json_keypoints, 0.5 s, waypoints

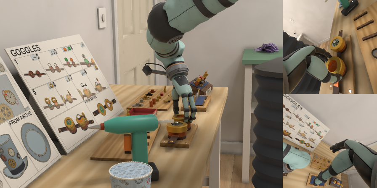R 405 0 407, 0 0 -100, 100 0 0, 81, tips 13 -10 103, 18 89 104, 3 90 105. L 360 99 49, 0 0 -100, 86 -51 0, 48, tips 15 -9 105, 20 -70 105, 4 -69 105. Camera -214 1082 374, 57 -79 -22, -81 -58 -3
{"right": {"points": [404.4, 0.2, 526.5, 354.2, 0.4, 406.5, 454.8, 0.5, 406.6], "thumb": [12.6, -10.3, 103.3], "index": [17.8, 89.0, 104.3], "middle": [3.4, 89.6, 105.3]}, "left": {"points": [360.5, 99.2, 169.0, 389.8, 81.3, 49.1, 331.2, 116.1, 48.9], "thumb": [15.1, -9.0, 104.6], "index": [20.0, -70.4, 105.4], "middle": [4.1, -69.0, 105.1]}}

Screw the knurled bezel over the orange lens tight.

{"right": {"points": [404.8, 0.3, 526.4, 354.6, 0.4, 406.3, 455.2, 0.4, 406.5]}, "left": {"points": [361.7, 98.8, 169.2, 377.4, 77.7, 49.1, 345.8, 121.0, 49.3], "thumb": [9.2, -22.0, 102.8], "index": [19.2, -61.7, 105.2], "middle": [5.4, -62.3, 104.1]}}
